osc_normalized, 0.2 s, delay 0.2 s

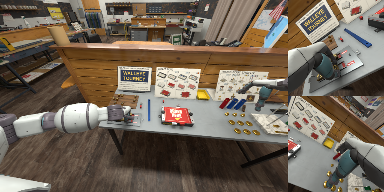R 620 -559 292, 0 0 -100, 100 0 0, 119, tips 21 -14 152, 30 130 154, 6 130 155. L 563 193 37, 0 0 -100, -100 -3 0, 16, tips 21 -33 153, 23 -83 155, 9 -55 87. Base. Head 7 42. Camera 135 10 687, 74 9 -67, 12 -99 0

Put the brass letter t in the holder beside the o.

[0.000, 0.000, 0.000, 0.000, 0.000, 0.000, -1.00, 0.000, 0.000, 0.000, 0.000, 0.000, 0.000, 0.000, 0.000, 0.000, 0.005, 0.007, 0.055, 0.000, 0.000, 0.000, 0.74, 0.000, 0.000, 0.000, 0.000, 0.000, 0.000, 0.000, 0.000, 0.000, 0.000, 0.000, 0.000, 0.000, 0.000]
